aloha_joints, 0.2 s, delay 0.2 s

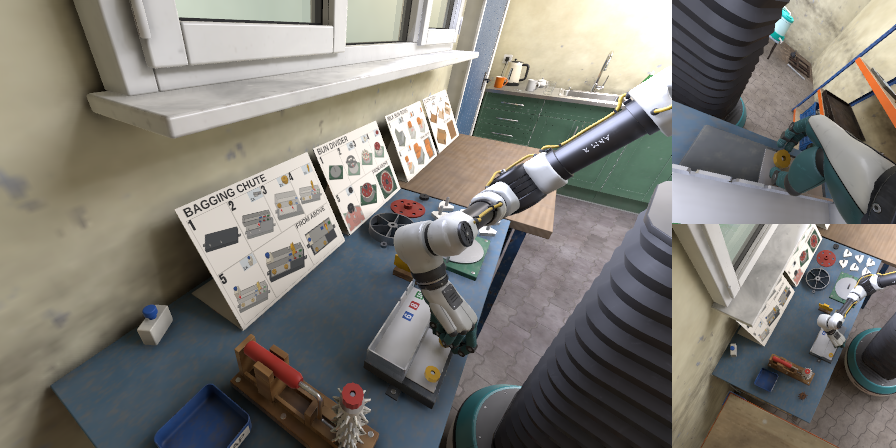R joints 3 36 94 73 -93 -85, 347 -333 51, 0 -1 -100, 0 100 -1, 32, tips 17 25 124, 24 72 125, 6 72 125, -10 40 65, -21 38 58. Torso joints 451. Base. Camera 798 -218 586, -59 -59 -55, -73 69 4
[0.045, 0.636, 1.637, 1.277, -1.625, -1.484, 0.34, 0.017, 0.025, 0.124, 0.024, 0.072, 0.125, 0.006, 0.072, 0.125, -0.010, 0.040, 0.065, -0.021, 0.038, 0.058, 0.451, 0.000, 0.000, 0.000]

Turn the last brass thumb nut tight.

[0.105, 0.603, 1.583, 1.252, -1.739, -1.604, 0.38, 0.013, 0.020, 0.125, 0.023, 0.072, 0.125, 0.006, 0.072, 0.125, -0.010, 0.040, 0.066, -0.021, 0.039, 0.059, 0.451, 0.000, 0.000, 0.000]
